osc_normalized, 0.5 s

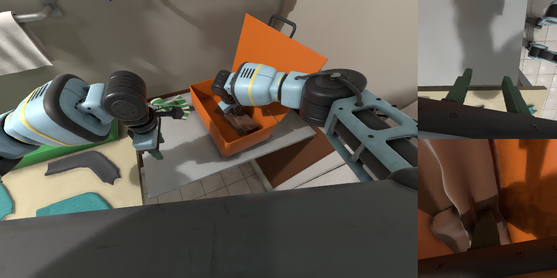R 633 -199 811, 11 -47 -87, 32 -82 48, 0. L 408 127 919, 1 0 -100, -100 -2 -1, 50. Base. Head -6 57. Camera 179 -7 1308, 54 -5 -84, -10 -99 0

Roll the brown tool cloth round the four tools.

[-0.025, 0.078, 0.000, 0.000, 0.000, 0.000, 1.00, 0.000, 0.000, 0.000, 0.000, 0.000, 0.000, 0.09, 0.000, 0.000, 0.000, 0.000, 0.000]
